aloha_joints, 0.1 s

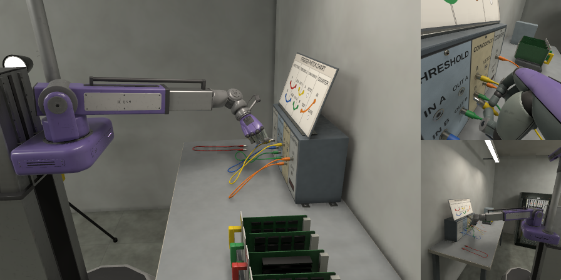R joints -20 82 152 -51 -73 126, 761 105 123, 50 -4 -86, 9 -99 10, 0, tips 19 36 106, 20 54 103, 7 33 70, -8 29 64, -17 31 57. Torso joints 704. Base. Camera 563 -988 589, -2 93 -37, 100 0 -5
[-0.358, 1.437, 0.152, -0.892, -1.276, 2.194, 0.00, 0.019, 0.036, 0.106, 0.020, 0.054, 0.103, 0.007, 0.033, 0.070, -0.008, 0.029, 0.064, -0.017, 0.031, 0.057, 0.704, 0.000, 0.000, 0.000]

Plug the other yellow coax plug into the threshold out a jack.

[-0.351, 1.430, 0.161, -0.890, -1.265, 2.198, 0.00, 0.019, 0.059, 0.083, 0.025, 0.032, 0.083, 0.007, 0.033, 0.071, -0.009, 0.029, 0.064, -0.016, 0.031, 0.057, 0.704, 0.000, 0.000, 0.000]
